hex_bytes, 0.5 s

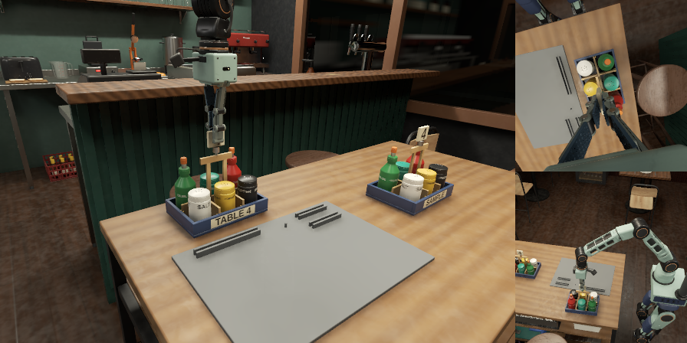R -95 201 734, 0 100 0, -63 0 78, 7. Base. Camera 416, 1 37 93, 100 -2 0

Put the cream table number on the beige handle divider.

8017FD8678187F27FFD76800800800
